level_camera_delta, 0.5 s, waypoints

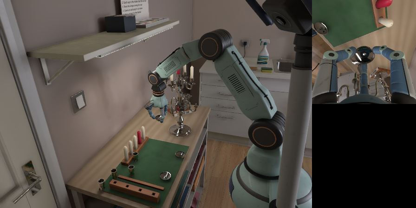R -5 605 1088, 1 99 13, -29 -12 95, 46, tips 0 -30 147, 27 16 146, -27 16 146. Base. Camera 775, -2 43 90, 100 4 0

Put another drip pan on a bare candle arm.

R542418636491500498485t500511496i488492496m514492495 B500500500
